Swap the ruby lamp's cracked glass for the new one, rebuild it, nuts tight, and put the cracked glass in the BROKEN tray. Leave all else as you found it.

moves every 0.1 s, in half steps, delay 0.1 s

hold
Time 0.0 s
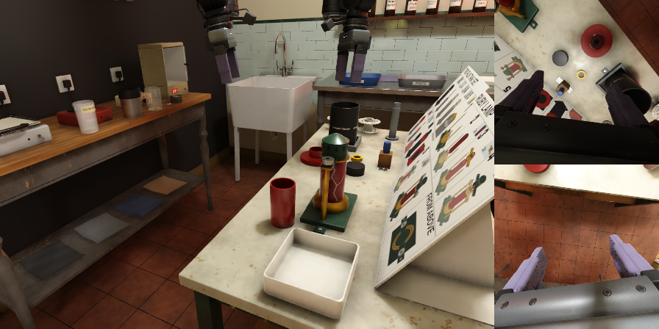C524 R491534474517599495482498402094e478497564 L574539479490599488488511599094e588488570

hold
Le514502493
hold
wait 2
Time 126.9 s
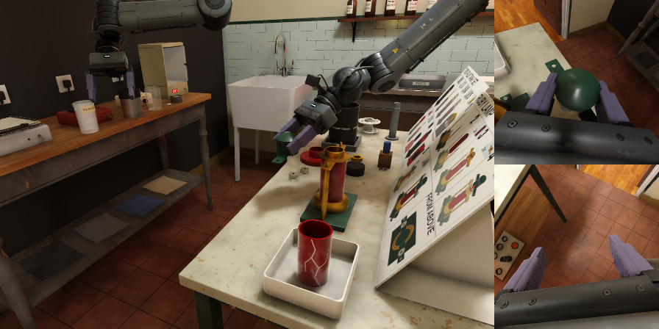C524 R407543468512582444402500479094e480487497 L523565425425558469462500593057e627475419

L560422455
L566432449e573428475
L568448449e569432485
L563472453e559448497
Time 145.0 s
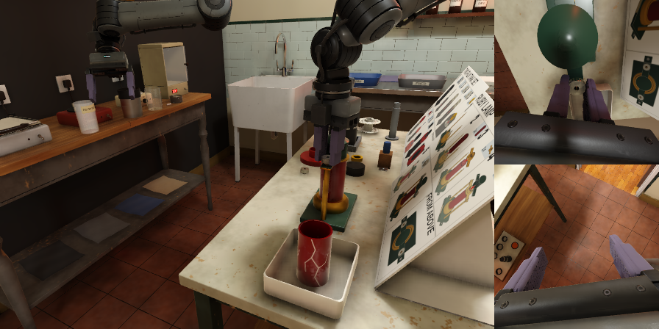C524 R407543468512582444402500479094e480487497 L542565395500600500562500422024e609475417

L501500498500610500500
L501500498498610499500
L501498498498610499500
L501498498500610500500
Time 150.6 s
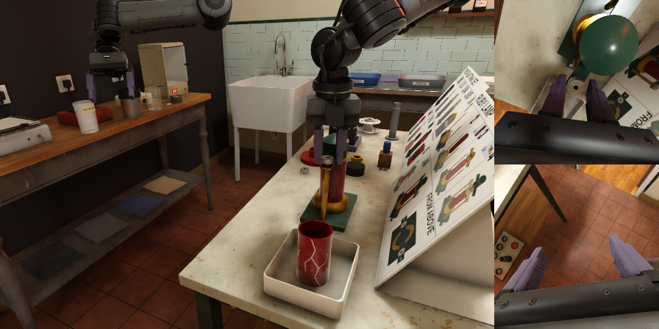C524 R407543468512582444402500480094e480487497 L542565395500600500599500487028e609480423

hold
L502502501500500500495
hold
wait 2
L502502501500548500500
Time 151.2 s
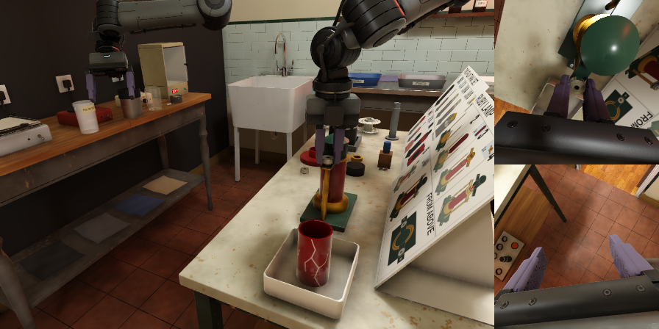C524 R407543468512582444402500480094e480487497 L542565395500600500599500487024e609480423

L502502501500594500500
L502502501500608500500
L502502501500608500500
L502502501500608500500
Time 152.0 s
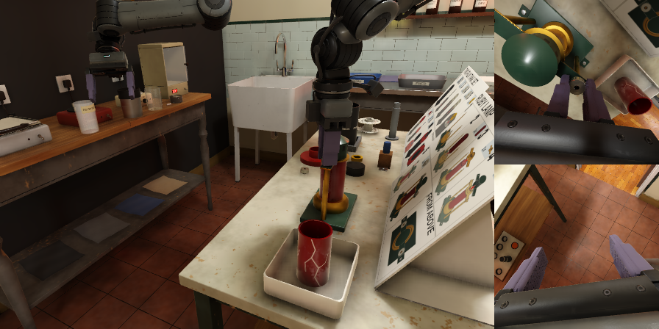C524 R407543468512582444402500479094e480487497 L541565395499600500492500400024e609472414

L503500499498608499500
L503500499498610499500
L501500498498610499500
L501500498498608499500
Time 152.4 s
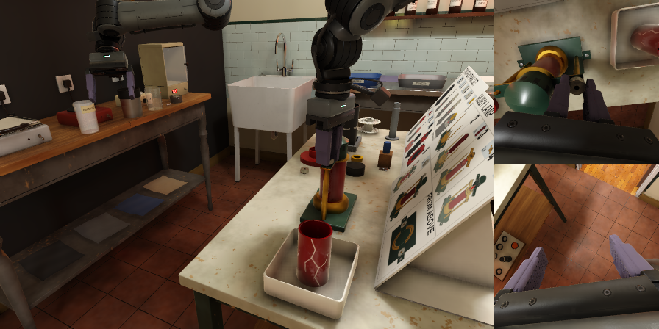C524 R407543468512582444402500479094e480487497 L542565396500600500415500448024e607464409

L501500498498608499500
L501500498500610500500
L501500498500610500500
L501500498498608499500
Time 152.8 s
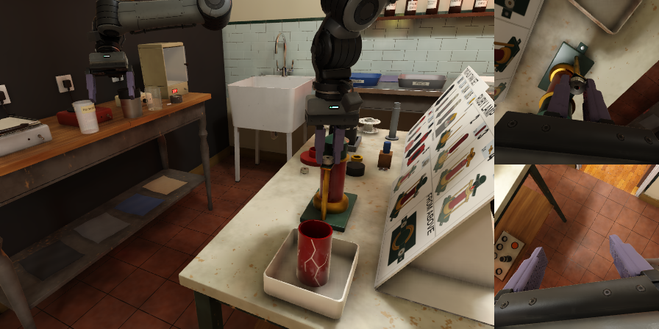C524 R407543468512582444402500479094e480487497 L542565396500600501402500519024e606460406

L501500498498608499500e482468484
L499500497500610500500
L499500497500610500500
L499500497500608500500
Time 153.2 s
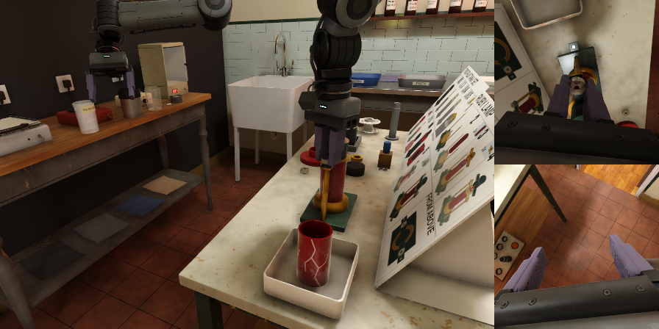C524 R407543468512582444402500479094e480487498 L542565396500600500449500586024e602454403

L498500499500608500500
L498500499499610502500
L498500499499610502500
L500500500500608500500
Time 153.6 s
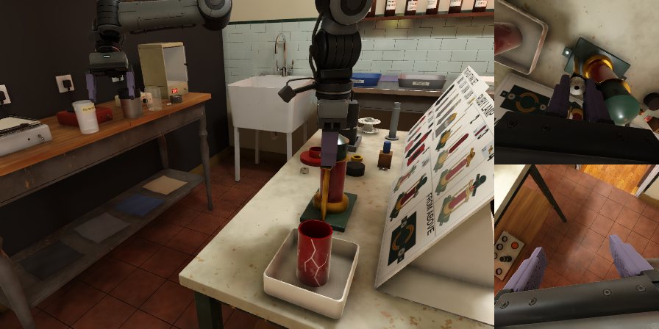C524 R407543468512582444402500479094e480487498 L542565395500600500530500595024e598447400

L500500500498600499510
L500500500498562499508
L500500500500522500500
hold
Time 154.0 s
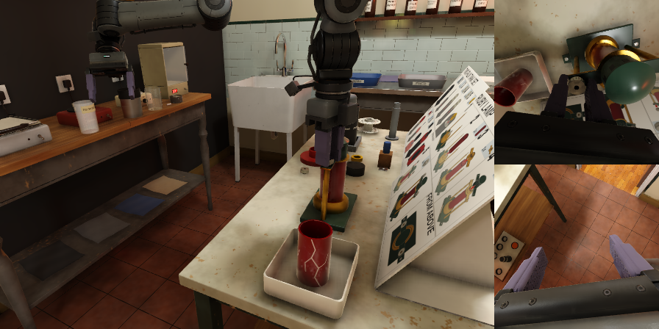C524 R407543468512582444402500479094e480487498 L542565395500600500579500562034e593442400

L498500499500492500500
L497500501500452500500
L499500502500410500500
L503500499500394500500
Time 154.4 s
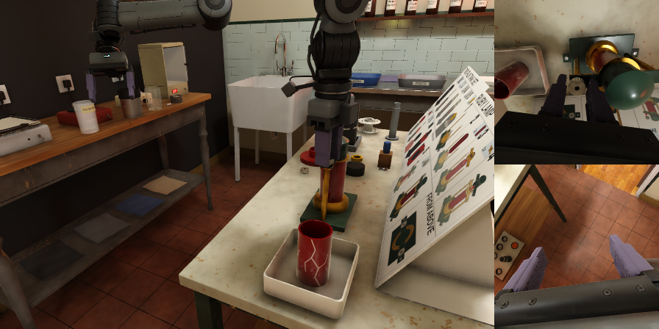C524 R407543468512582444402500479094e480487498 L542565395500600500552500586032e596445400

L501500498500392500500
L500502500500392500500
L499502502500392500500e516524508
L500500500498390499500
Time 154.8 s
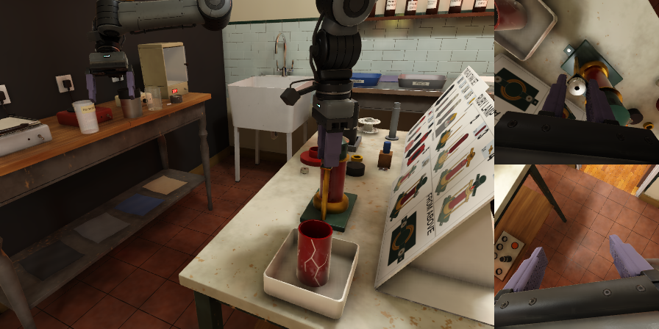C524 R407543468512582444402500479094e480487498 L542566395500600501481499598032e600450401

L499498497498390499500
L502500501500392500500
L502502501500392500500
L500502500500390500500
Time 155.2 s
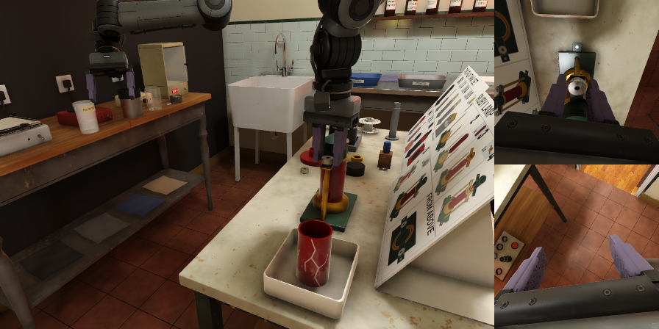C524 R407543468512582444402500479094e480487498 L542565395500600500409500542032e604457404

L500500500500390500500
L500500500500392500500
L500500500500392500500
L500500500500392500500
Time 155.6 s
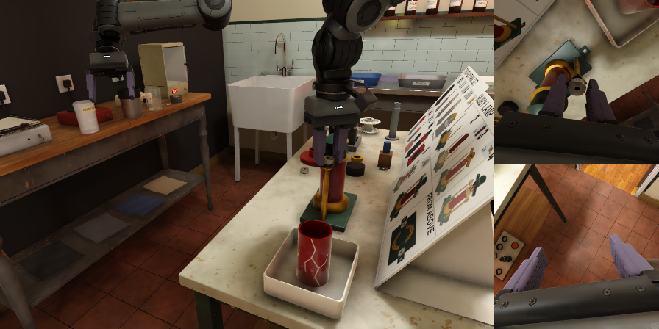C524 R407543468512582444402500479094e480487498 L542565395500600500408500460032e607464408

L500500500500392500500
L499502502500392500500
L499502502500390500500
L500500500500390500500
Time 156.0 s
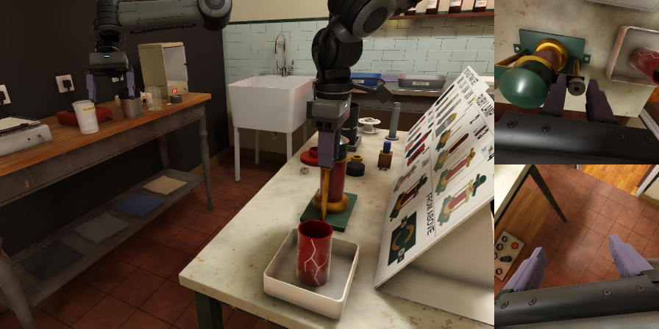C524 R407543468512582444402500479094e480487498 L542565395500600500459500409032e609468411

L500500500500392500500e501518517
L498500499500392500500
L498500499500392500500
L502500501500392500500
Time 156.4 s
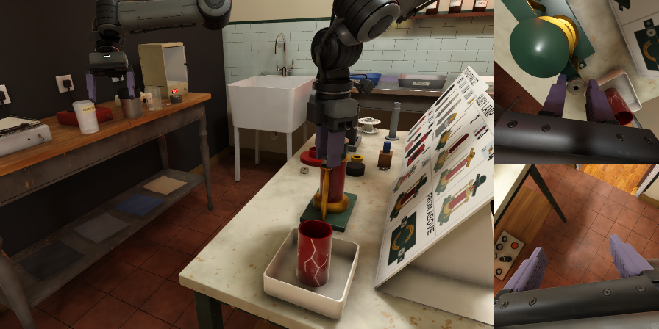C524 R407543468512582444402500480094e480487497 L542565395500600500550500414032e609474417

L500500500500390500500
L500500500500390500500
L499500502500400500489
L500502500500438500500
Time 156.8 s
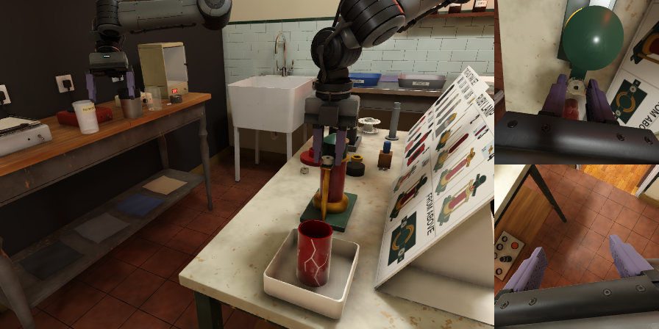C524 R407543468512582444402500479094e480487497 L542565395500600500595500470032e609479421

hold
L498498499500498500500
hold
hold
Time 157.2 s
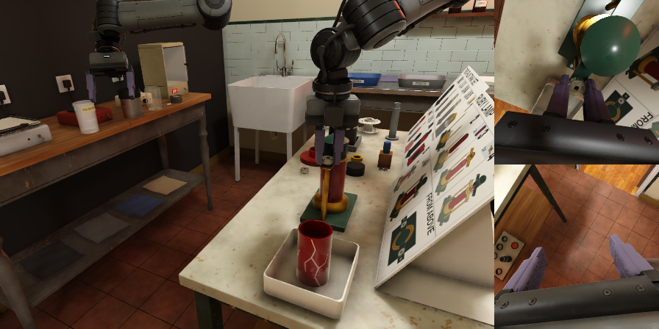C524 R407543468512582444402500480094e480487497 L542565395500600500599500487024e609480424

L502500501500500500494
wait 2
L500500500500548500500
L500500500500594500500
L500500500500608500500
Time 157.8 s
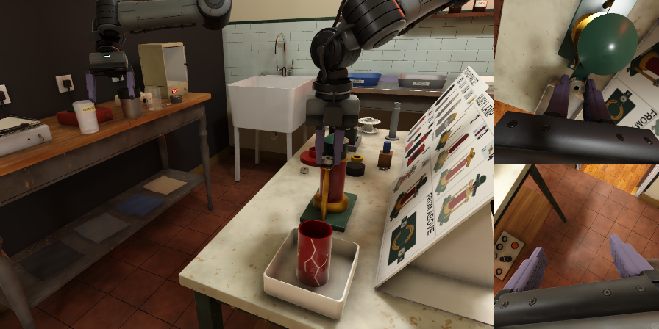C524 R407543468512582444402500479094e480487497 L542565395500600500596500472024e609480422

L503500499500608500500
L503500499500608500500e501472469
L503500499500610500500
L503500499498610499500
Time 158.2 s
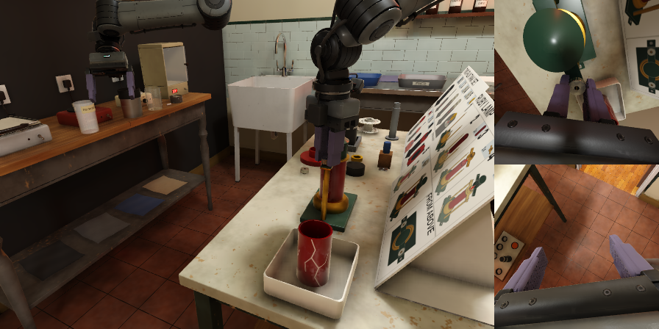C524 R407543468512582444402500479094e480487497 L542566395500600500534500406024e609473415

L503500499498608499500
L501500498498608499500
L501500498498610499500
L501500498500608500500
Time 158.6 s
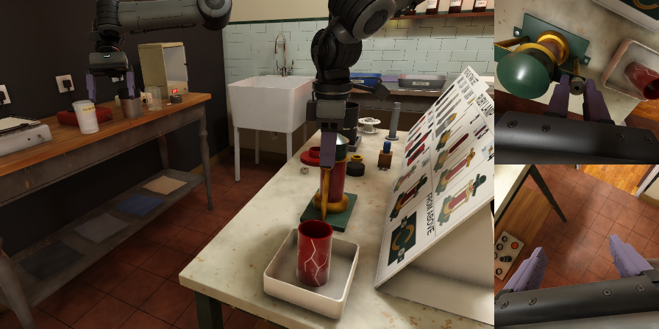C524 R407543468512582444402500479094e480487497 L542566395500600500462500407024e608469412

L501500498500608500500
L501500498498610499500
L501500498498610499500
L501500498500608500500
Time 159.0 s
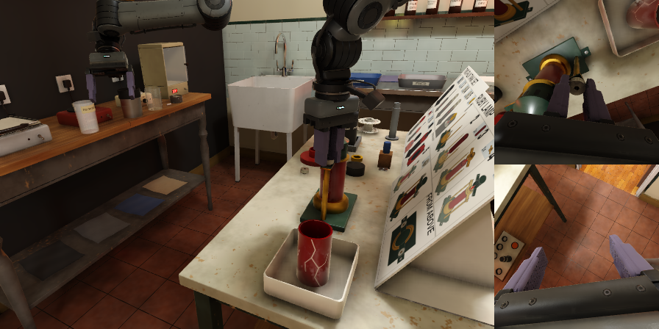C524 R407543468512582444402500479094e480487497 L542566396500600500406500467024e606463408

L501500498500608500500e487468482
L501500498500608500500
L501500498499608502500
L501500498499610502500
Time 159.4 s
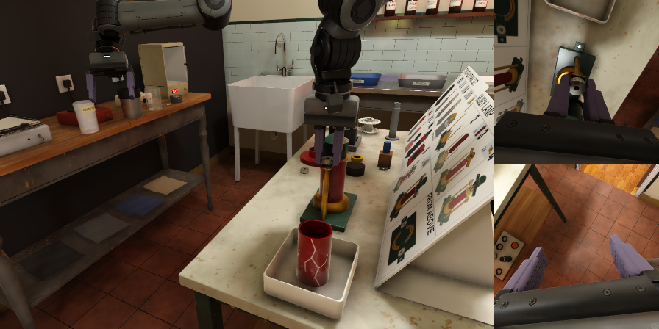C524 R407543468512582444402500480094e480487497 L542566396500600501412500548024e603457404

L501500498498610499500
L501500498498608499500
L500500500500608500500
L500500500500610500500
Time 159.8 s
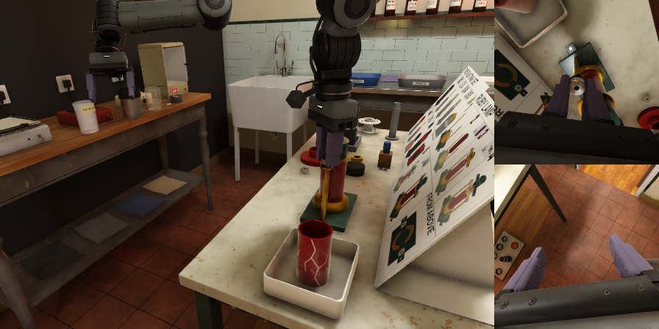C524 R407543468512582444402500479094e480487497 L542566395500600500488500599024e599449401

L500500500500610500500
L500500500500608500500
L500500500500602500510
L500500500500562500508
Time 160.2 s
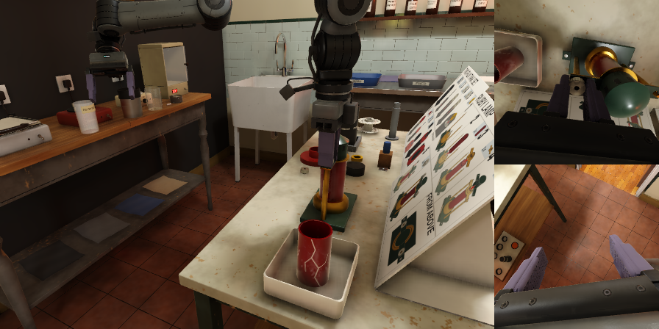C524 R407543468512582444402500479094e480487497 L542566395500600500558500582024e595444400

L500500500500520500500
hold
L498498499500492500500
L498500499498452499500
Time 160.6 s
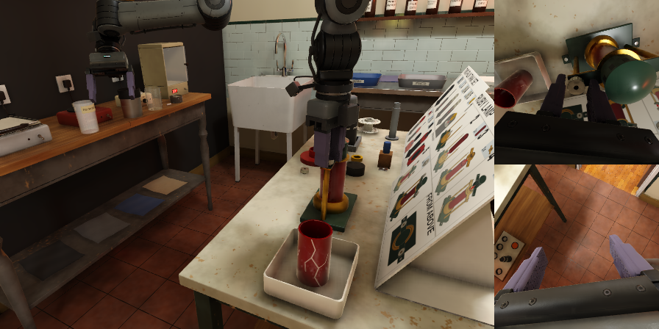C524 R407543468512582444402500479094e480487497 L542566395500600501578500563032e593442400

L500500500498410499500
L501500503500392500500e524524503
L502500501500390500500
L500500500500390500500
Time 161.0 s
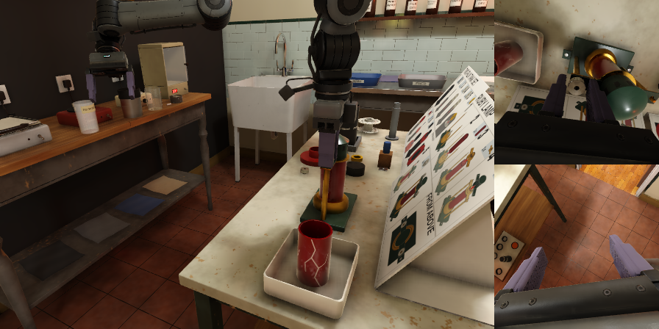C524 R407543468512582444402500479094e480488498 L542566395500600500522500598032e598448401

L501500498500390500500
L500500500500390500500
L500502500498390499500
L500502500498390499500
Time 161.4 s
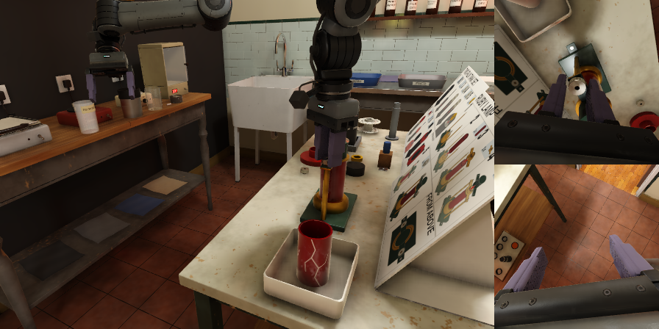C524 R407543468512582444402500480094e480488498 L542566395500600500441500580032e602455403

L500500500500390500500
L500500500500390500500
L500500500500390500500
L500500500500390500500
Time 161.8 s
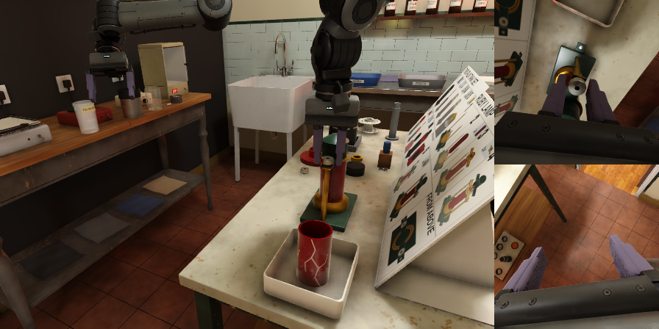C524 R407543468512582444402500479094e480488498 L542566395500600500402500519032e605460406

L500500500500390500500
L500502500500390500500
L500502500500390500500
L500500500500390500500
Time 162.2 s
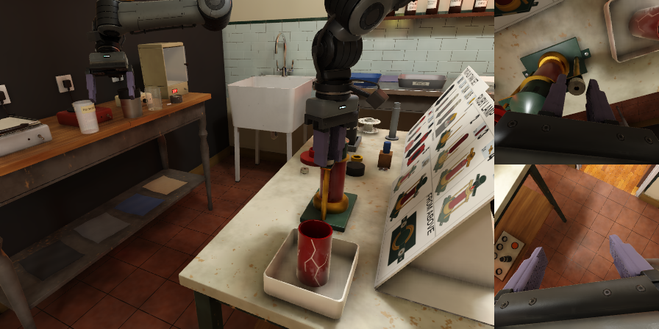C524 R407543468512582444402500479094e480488498 L542566395500600500429500430032e608467411

L499500502500390500500e504520517
L499500502500390500500
L498500499500390500500
L500502500500390500500
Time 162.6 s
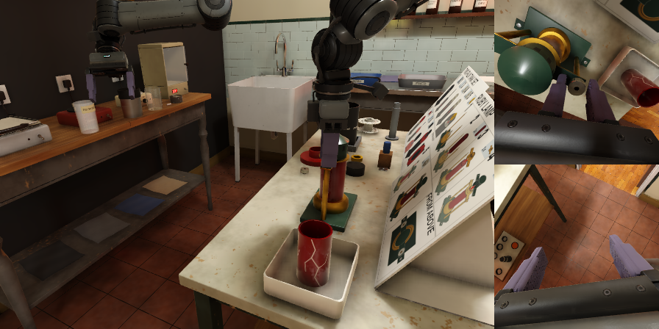C524 R407543468512582444402500480094e480487497 L542566395500600500495500400032e609471414

L500500500500390500500
L500500500500390500500
L500500500500390500500
L500500500500390500500
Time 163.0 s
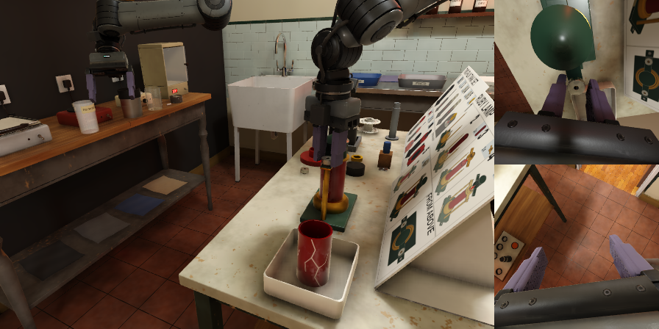C524 R407543468512582444402500479094e480487497 L542566395500600500572500431032e610477419

L500500500500398500485
L500500500500438500500
L500500500500478500500
L500500500
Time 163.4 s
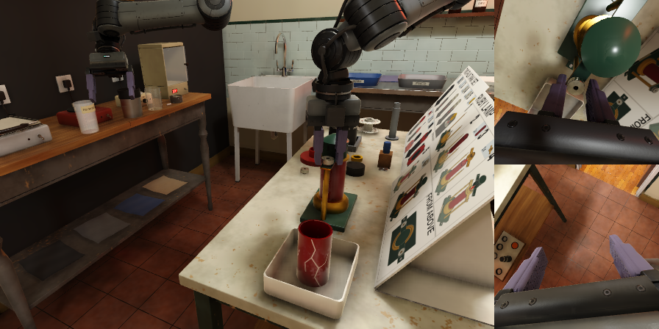C524 R407543468512582444402500480094e480487497 L542566395500600500600500494025e609481424

hold
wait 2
L500500500500502500490
hold
hold
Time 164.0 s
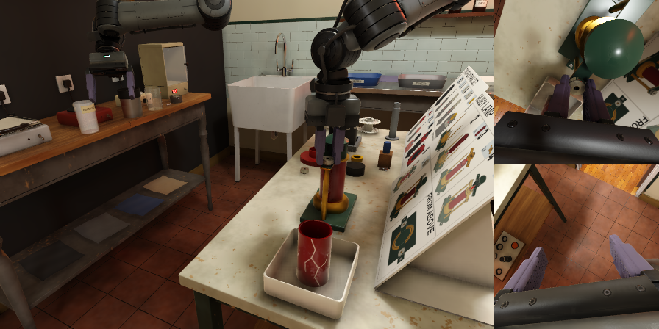C524 R407543468512582444402500479094e480487497 L542566395500600500600500494023e609481424

L500500500500548500500
L500500500500596500500e502474471
L500500500500610500500
L503500499498610499500
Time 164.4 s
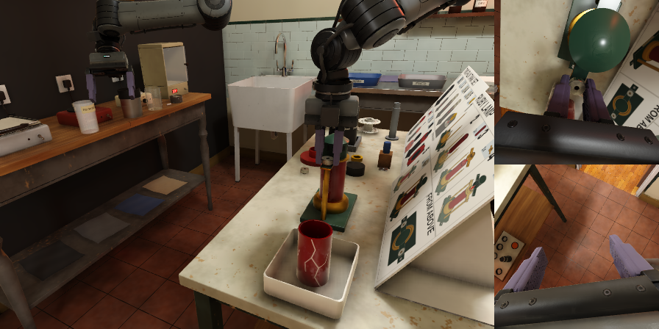C524 R407543468512582444402500480094e480487497 L542566395500600500591500459023e609479421

L503500499498610499500
L501500498500610500500
L501500498498612499500
L501500498498612499500
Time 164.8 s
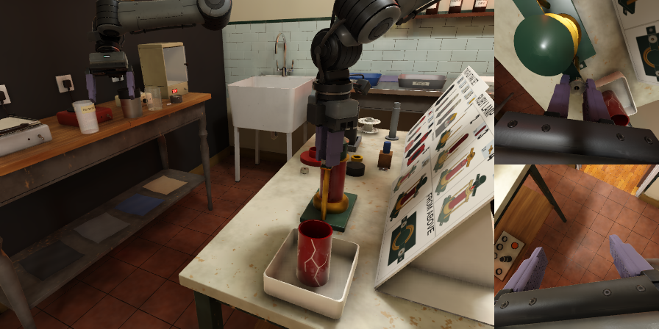C524 R407543468512582444402500479094e480487497 L542566395500600500529500404023e609473416

L501500498498610499500
L501500498498606499500
L501500498498580499500
L501500498500552500500
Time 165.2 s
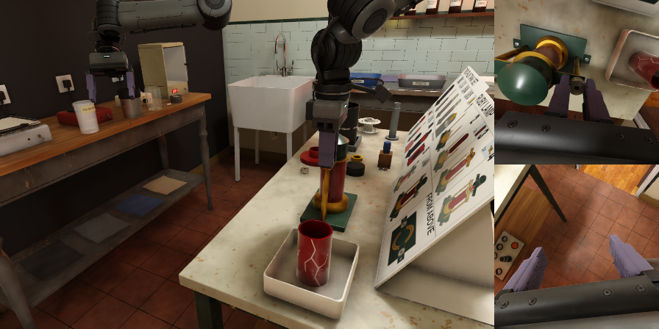C524 R407543468512582444402500479094e480487497 L542566395500600500447500415023e608468411

L501500498500540500500
L501500498498536499500
L501500498498536499500
L501500498500540500500e496484488
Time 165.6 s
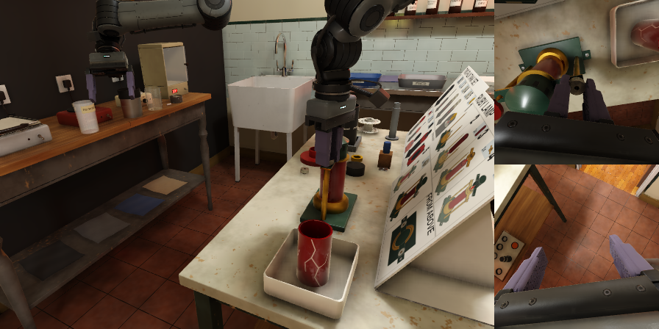C524 R407543468512582444402500479094e480487497 L542566396500600500421500439023e607466410

L501500498500568500500
L501500498500592500500
L501500498500576500500
L501500498500550500500
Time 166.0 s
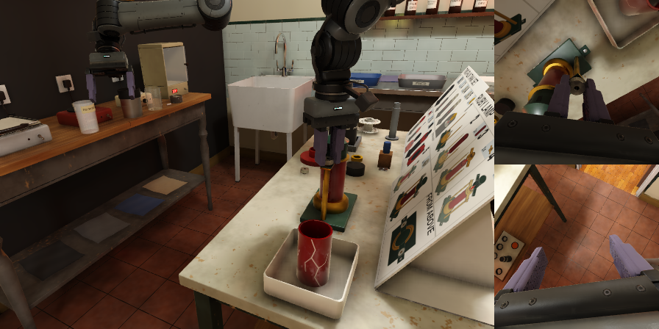C524 R407543468512582444402500479094e480487498 L542566396500600500401500485023e606462407

L501500498500540500500
L501500498500538500500
L501500498500536500500
L501500498499536502500
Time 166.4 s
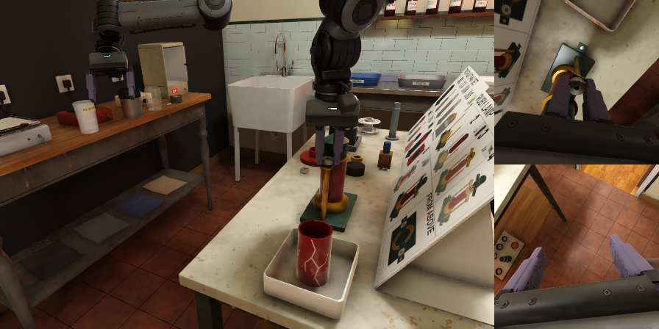C524 R407543469512582444402500479094e480487498 L542566396500600500402500520023e605459405

L501500498499536502500
L501500498500536500500
L501500498500536500500
L501500498500536500500
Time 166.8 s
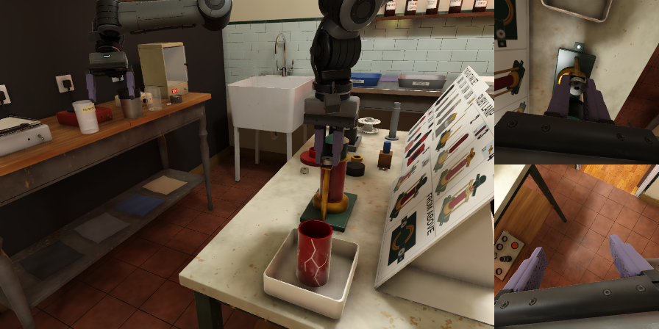C524 R407543469512582444402500479094e480487498 L542566396500600500411500546023e604457404

L501500498500538500500
L501500498500544500500
L501500498500568500500
L501500498500592500500
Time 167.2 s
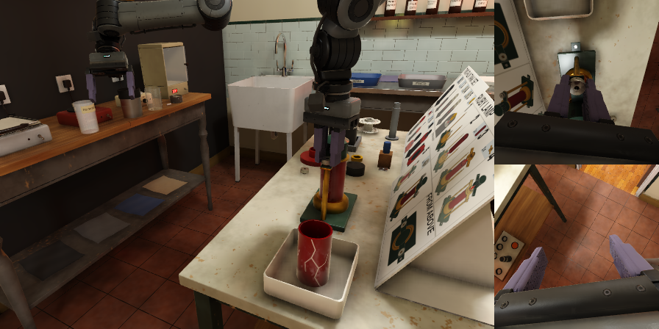C524 R407543469512582444402500479094e480487498 L542566395500600500434500575023e602454403

L500500500500480500500
hold
hold
hold
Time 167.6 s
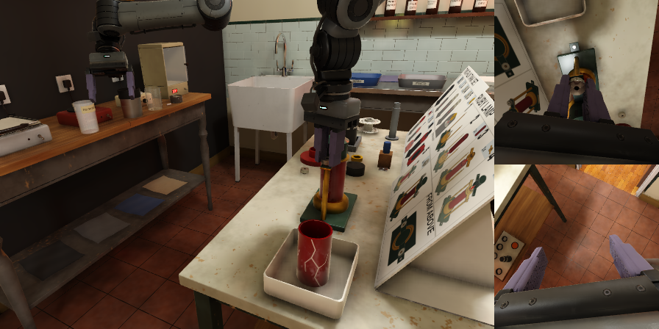C524 R407543468512582444402500479094e480488498 L542566395500600500435500576023e603455403

hold
L500500500500538500500
L500500500500576500500
L500500500500590500500
